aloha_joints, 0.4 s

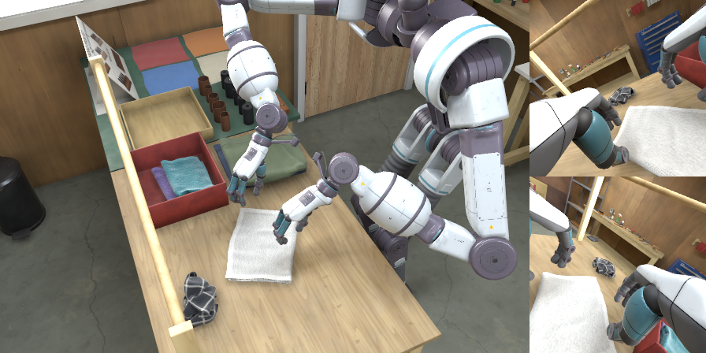R joints 116 33 -127 123 16 -52 103, 606 25 133, 13 13 -98, 89 42 17, 46, tips 21 25 153, 30 92 154, 5 91 155. L joints 22 39 -26 138 0 -86 59, 538 202 128, 19 -4 -98, -95 -27 -17, 46, tips 21 -24 154, 30 -91 155, 6 -91 154. Torso joints 494. Base. Camera 868 1005 1221, -22 -67 -71, -94 35 -4
[0.384, 0.677, -0.446, 2.410, -0.007, -1.506, 1.024, 0.39, 0.021, -0.024, 0.154, 0.030, -0.091, 0.155, 0.006, -0.091, 0.154, 2.020, 0.576, -2.210, 2.145, 0.285, -0.899, 1.797, 0.39, 0.021, 0.025, 0.153, 0.030, 0.092, 0.154, 0.005, 0.091, 0.155, 0.494, 0.000, 0.000, 0.000]

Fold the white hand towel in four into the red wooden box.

[0.438, 0.494, -0.509, 2.344, -0.198, -1.752, 1.149, 0.39, 0.021, -0.024, 0.154, 0.030, -0.091, 0.155, 0.006, -0.091, 0.154, 2.077, 0.499, -2.286, 1.953, 0.378, -0.498, 1.603, 0.39, 0.021, 0.025, 0.153, 0.030, 0.092, 0.154, 0.005, 0.091, 0.155, 0.495, 0.000, 0.000, 0.000]
